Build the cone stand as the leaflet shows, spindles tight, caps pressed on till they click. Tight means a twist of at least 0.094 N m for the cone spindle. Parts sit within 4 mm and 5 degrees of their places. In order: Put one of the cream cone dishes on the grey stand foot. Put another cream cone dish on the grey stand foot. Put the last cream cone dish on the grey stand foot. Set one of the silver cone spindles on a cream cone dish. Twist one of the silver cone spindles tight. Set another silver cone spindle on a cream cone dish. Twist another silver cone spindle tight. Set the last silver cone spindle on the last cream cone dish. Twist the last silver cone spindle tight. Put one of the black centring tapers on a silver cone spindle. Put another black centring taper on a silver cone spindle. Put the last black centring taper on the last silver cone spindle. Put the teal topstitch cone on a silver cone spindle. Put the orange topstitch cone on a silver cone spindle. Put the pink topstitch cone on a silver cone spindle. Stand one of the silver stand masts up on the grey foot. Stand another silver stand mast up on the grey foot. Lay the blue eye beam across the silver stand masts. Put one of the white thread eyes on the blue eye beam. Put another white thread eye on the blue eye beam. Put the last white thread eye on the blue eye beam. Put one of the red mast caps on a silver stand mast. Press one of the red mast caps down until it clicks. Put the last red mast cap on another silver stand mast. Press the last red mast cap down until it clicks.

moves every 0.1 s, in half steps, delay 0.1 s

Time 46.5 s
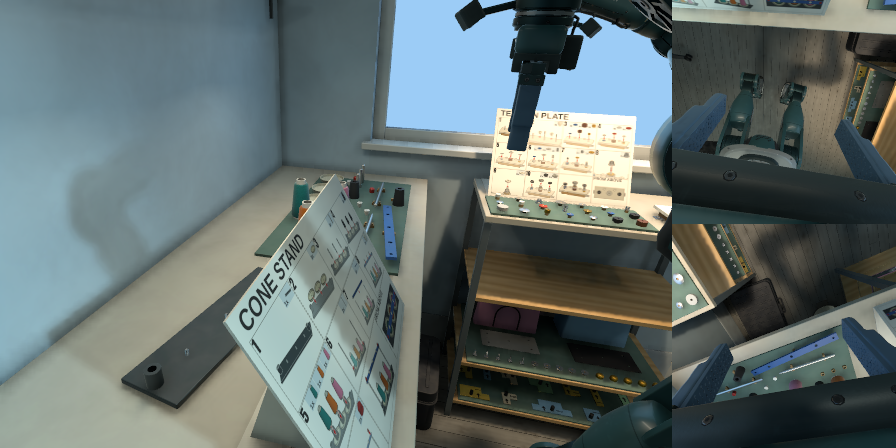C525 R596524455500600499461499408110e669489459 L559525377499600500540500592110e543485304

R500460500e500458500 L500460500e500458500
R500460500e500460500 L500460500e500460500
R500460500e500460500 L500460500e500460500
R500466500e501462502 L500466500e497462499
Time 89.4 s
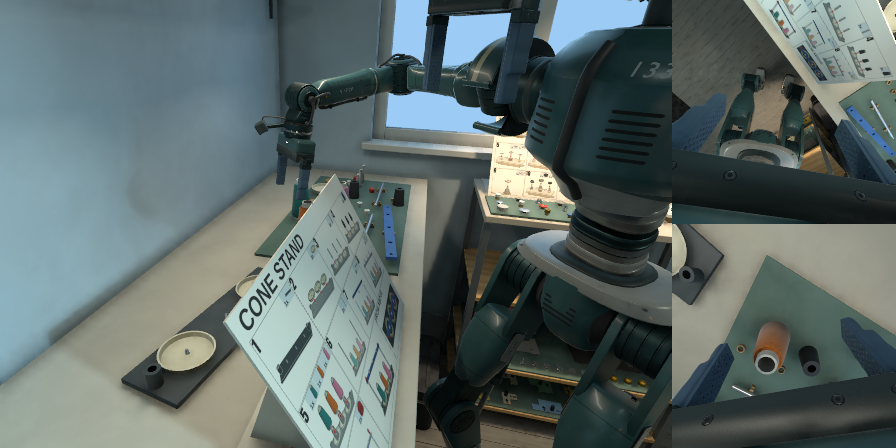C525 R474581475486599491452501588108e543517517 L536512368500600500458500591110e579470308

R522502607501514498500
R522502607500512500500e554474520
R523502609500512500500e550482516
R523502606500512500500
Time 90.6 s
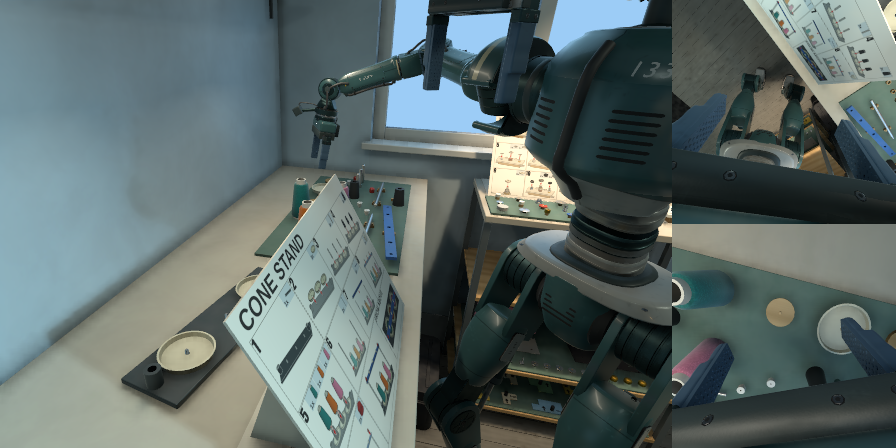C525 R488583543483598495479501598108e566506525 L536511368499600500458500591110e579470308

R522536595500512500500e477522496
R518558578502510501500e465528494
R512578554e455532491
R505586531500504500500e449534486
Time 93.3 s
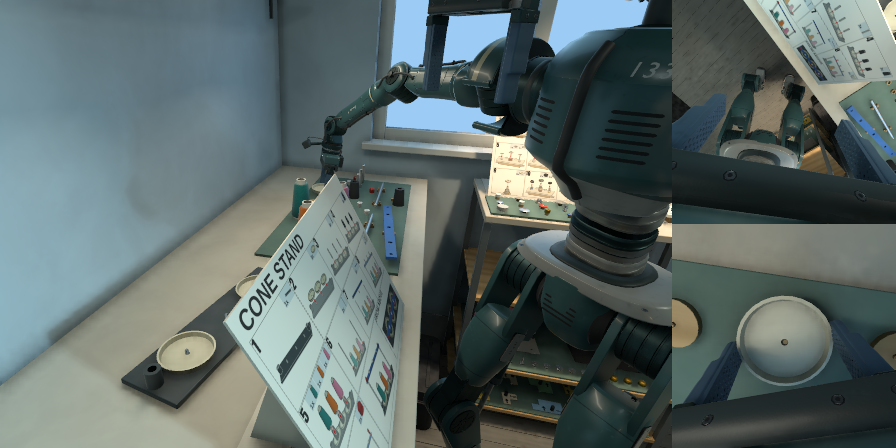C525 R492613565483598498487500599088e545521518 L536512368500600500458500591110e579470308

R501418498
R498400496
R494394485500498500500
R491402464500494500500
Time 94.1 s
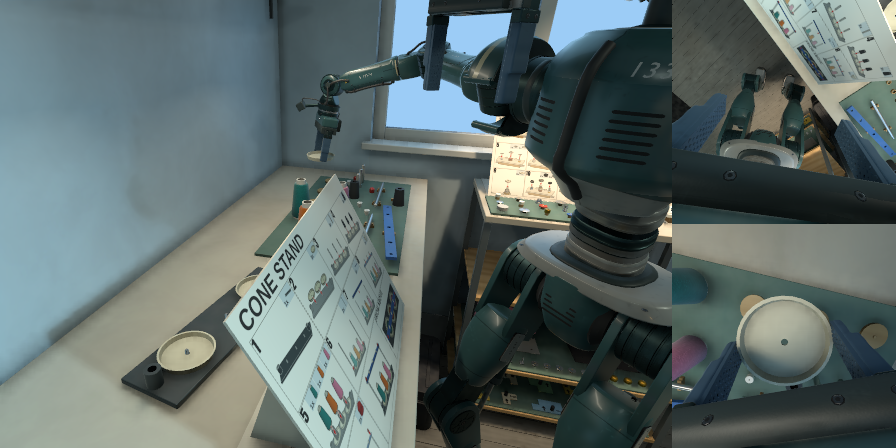C525 R489580549483598497477499597088e565507525 L536512368500600500458500591110e579470308

R474502389498480499500
R472504387498480499500
R472502390499480502500
R472502390499480502500
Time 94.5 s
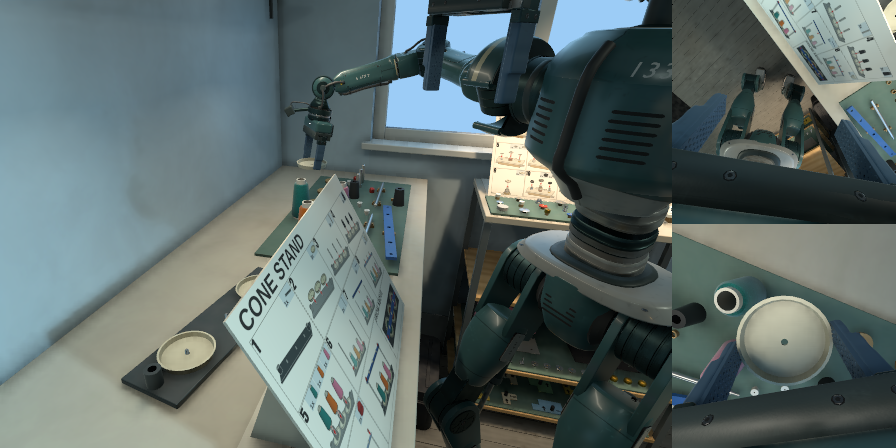C525 R483580525484599494463500593088e564506525 L536512368500600500458500591110e579470308

R474502389497480500500
R474502389498480499500
R472502390500480500500
R472502390500478500500
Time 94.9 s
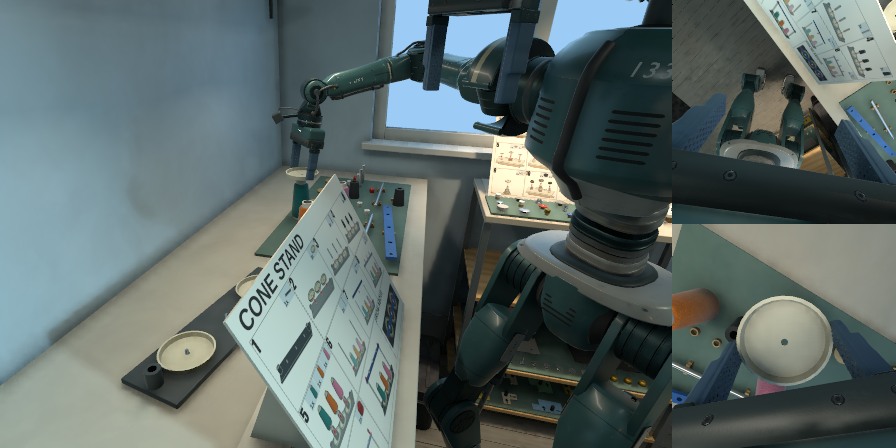C525 R478581505485598491451500587088e558509523 L536512368500600499458500591110e579470308

R472502390499480502500
R475502390499480502500
R474502389500480500500
R474502389500480500500
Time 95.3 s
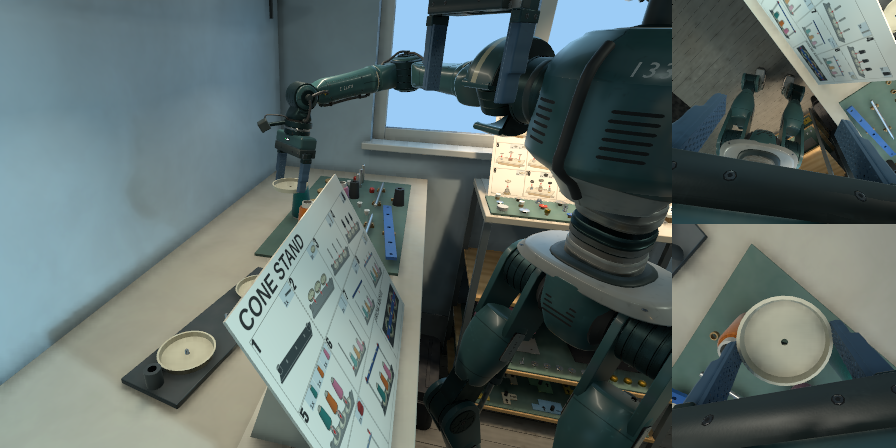C525 R472581478486598489437500578088e547515519 L536512368500600499458500591110e579470308

R474502391500480500500e436532459
R474500391499480502500e434524452
R474500389499480502500e433524443
R474502389500480500500e435526437
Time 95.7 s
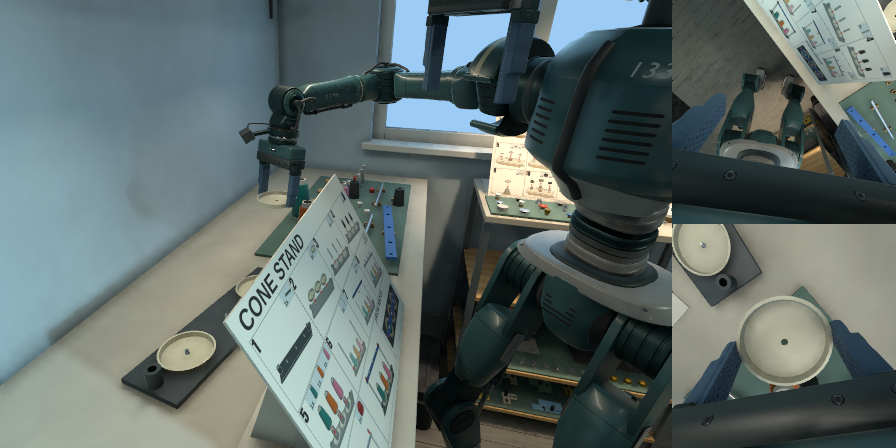C525 R467581458488598487427500569088e533522510 L536512368500600499458500591110e579470308

R475502390498480499500e437530429
R474502391500480500500e440526423
R475502390500480500500e445520419
R475504390499480502500e447514414
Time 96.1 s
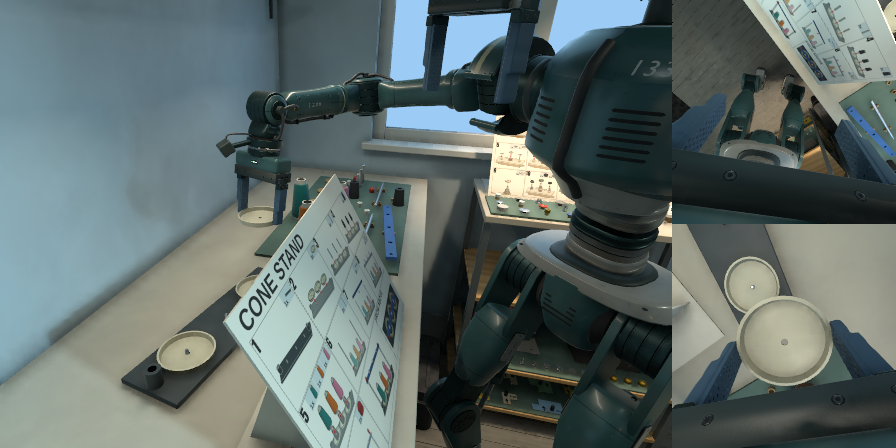C525 R461582431491599486417500555088e519528495 L536512368500600499458500591110e579469308

R476514393499480502500
R478528400499482502500
R482554422500486500500
R488574446500490500500
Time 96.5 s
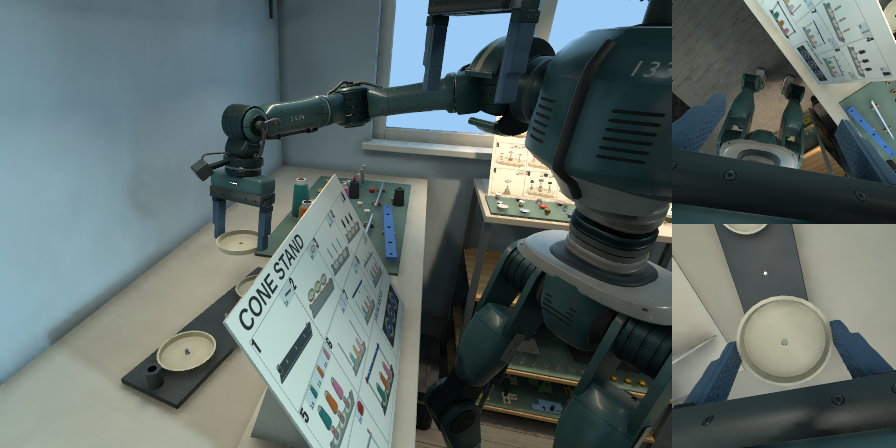C525 R456585411492598484410500544088e510531476 L536512368500600500458500591110e579470308

R494570474499494502500
R496552492
R500528500
hold
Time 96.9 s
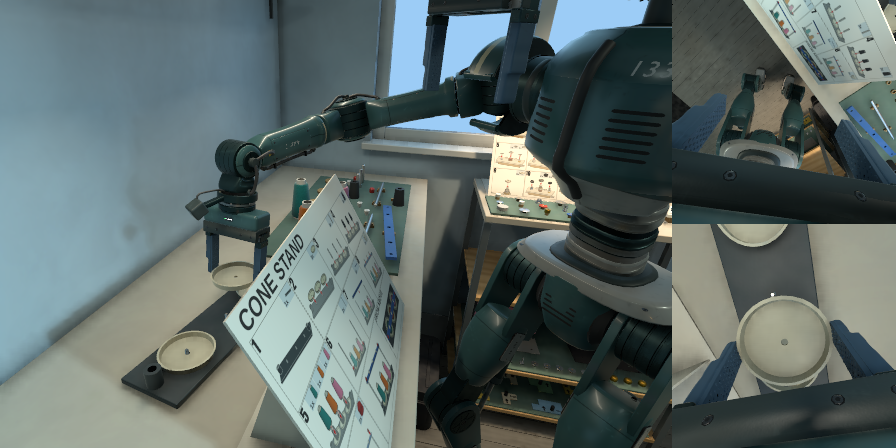C525 R454599403493598483408500540088e508537468 L536512368500600500458500591110e579470308

hold
hold
R496512486501500498500
R493522471
R491528461503500497500
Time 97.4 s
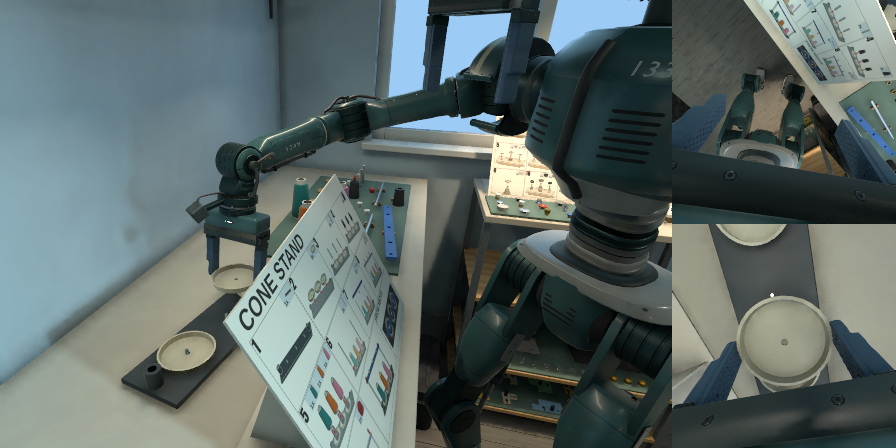C525 R454600403493598483408500540088e508538466 L536512368500600500458500591110e579470308

R490528463
R492524467501500498500
R492522472
R496518483
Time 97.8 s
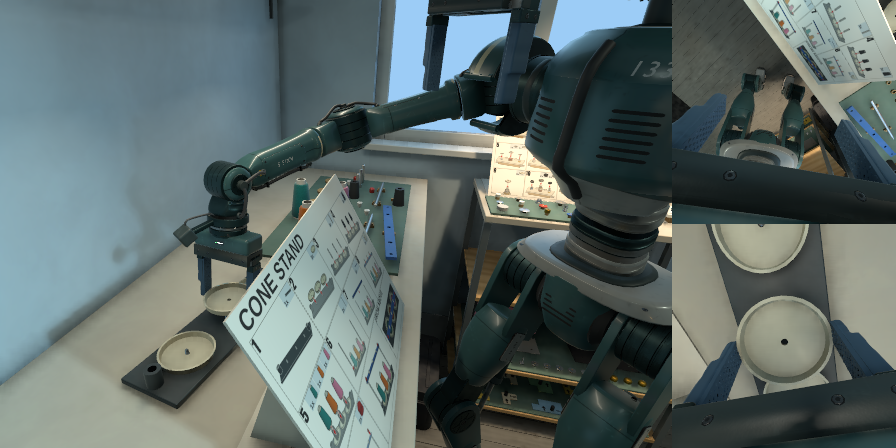C525 R452606395495599485408502540088e507540455 L536512368500600500458500591110e579470308

R498516493
R500514500
R500514500
R500514500
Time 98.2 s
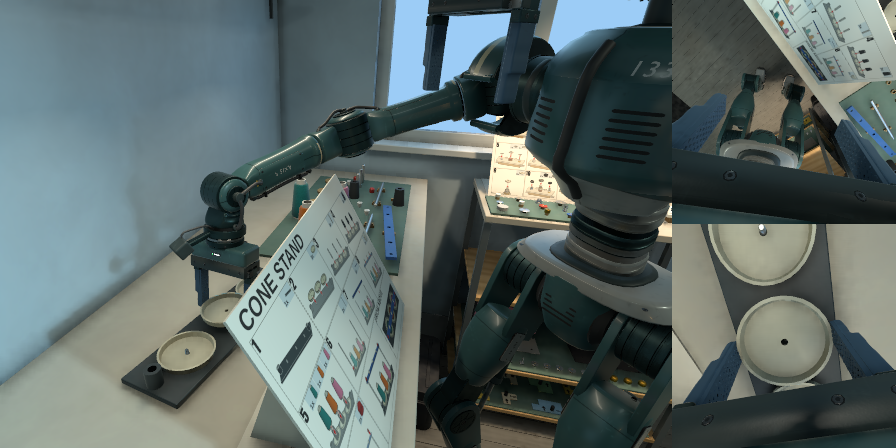C525 R451610393495599485408502540088e508542451 L536512368500600500458500591110e579470308

R500514500
R500514500
R500514500
hold
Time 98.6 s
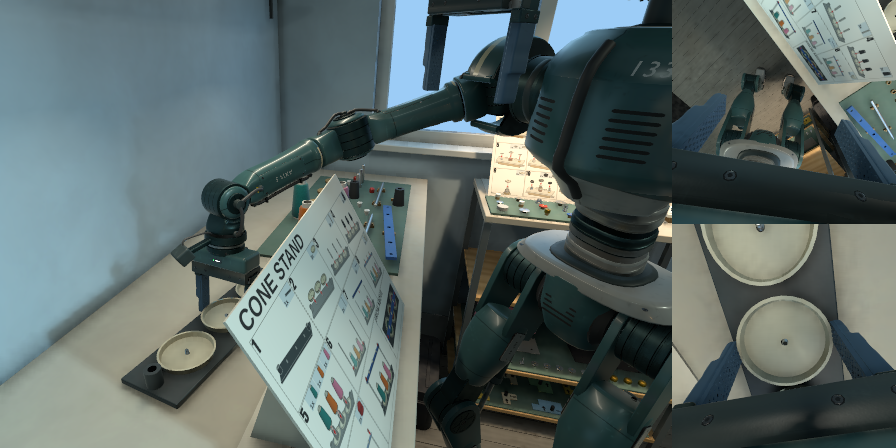C525 R451613393495599485408501540088e508543450 L536512368500600500458500591110e579470308

R502504501
R502504501500500497500
hold
hold
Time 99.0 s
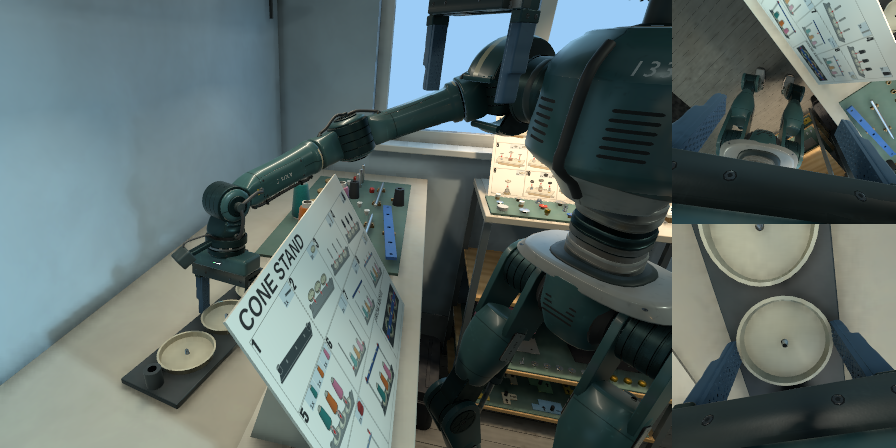C525 R451613392495599485408501540088e508543450 L536512368499600500458500591110e579470308

R502504501500500500511
hold
hold
R500500500500500497500
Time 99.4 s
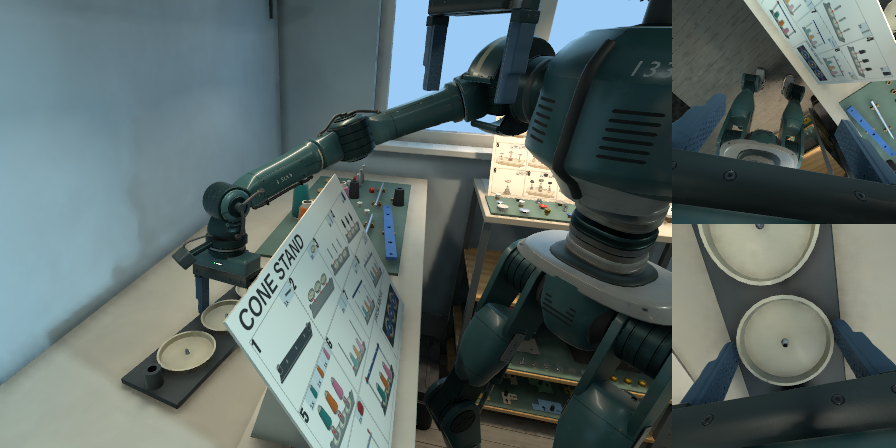C525 R451614393495599485408501540097e508543450 L536512368500600500458500591110e579470308

hold
hold
hold
R500478500
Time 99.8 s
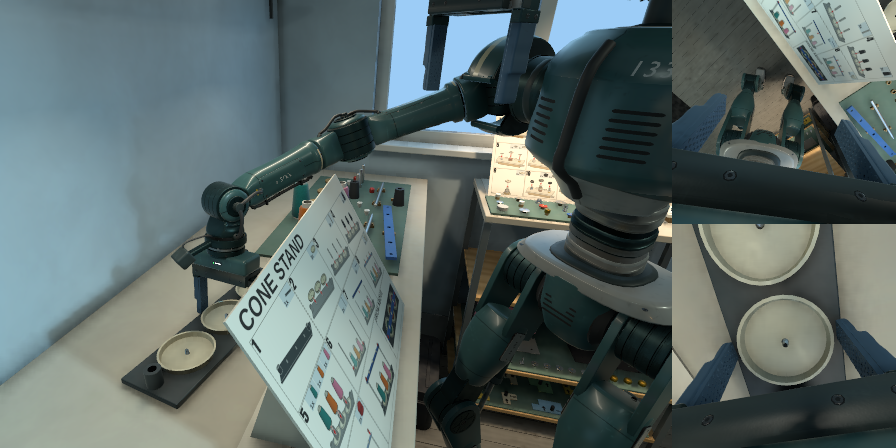C525 R451614393496599485408502540099e508543450 L536512368500600500458500591110e579470308

R498450499
R497418500
R500400503
R504392514500504500500
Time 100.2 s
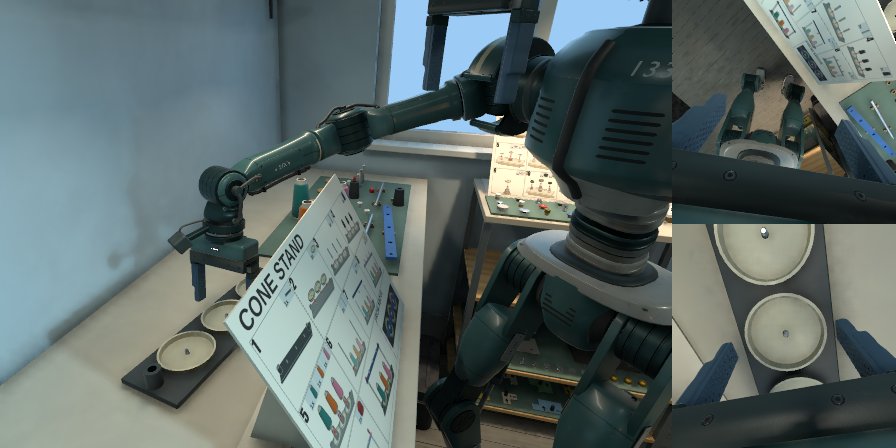C525 R451604393496599485408502540099e507539453 L536512368500600500458500591110e579470308

R509398529500508500460
R520420557500516500460
R530446583499522502460
R535474598499526502460
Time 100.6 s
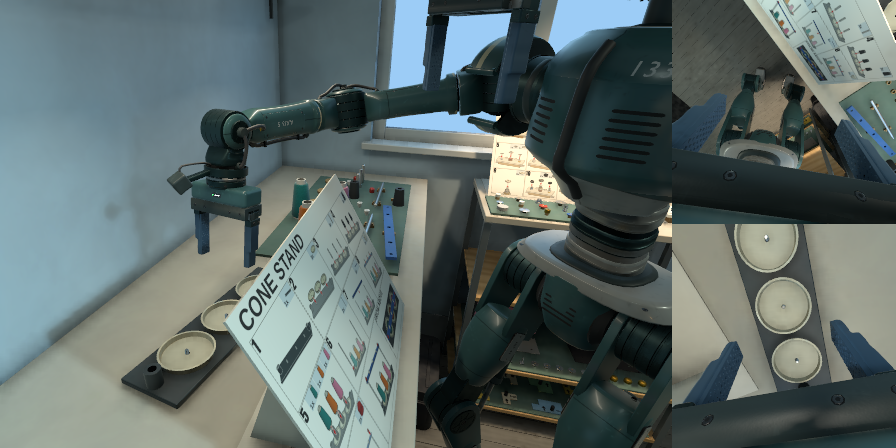C525 R453585397495599485410502543089e506531464 L536512368500600500458500591110e579470308

R538492603500526500460
R539500606498526499466
R539502606498528499500
R540502607500528500500
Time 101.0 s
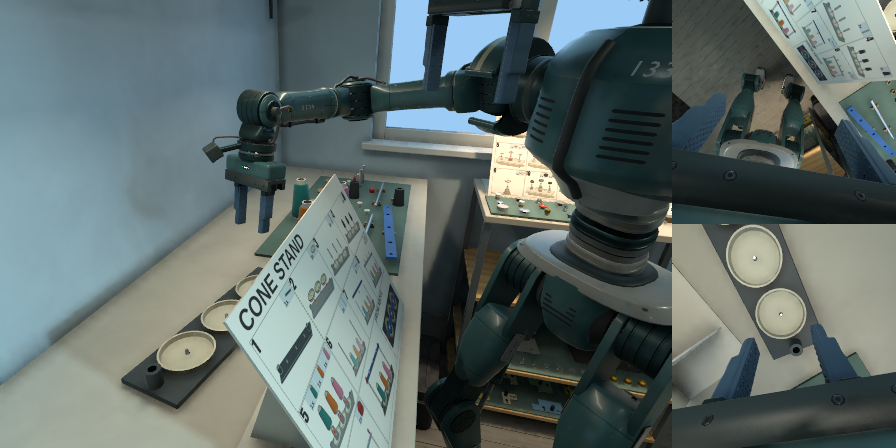C525 R461579418491599486419501559053e514529487 L536512368500600500458500591110e579470308

R539502606500526500500
R539502606500526500500
R539502606500528500500
R539500606500528500500
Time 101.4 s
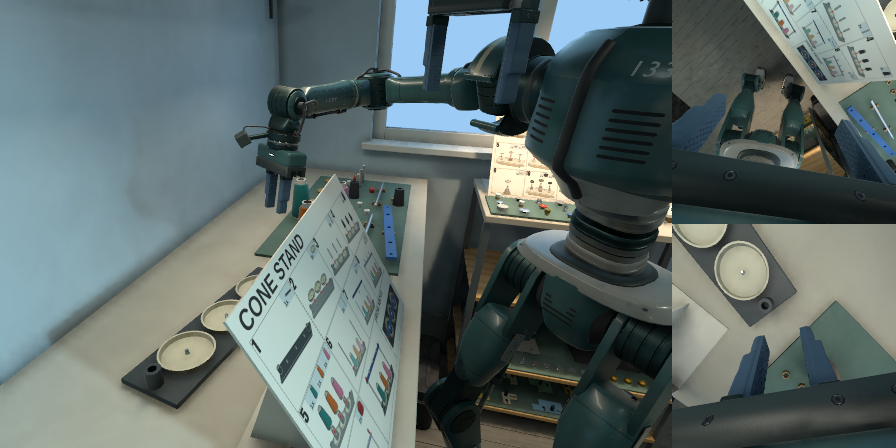C525 R470580443487598487435501576032e528524505 L536512368500600500458500591110e579470308

R540500605499526502500
R540500605499526502500
R540500607500526500500
R540500607500526500500
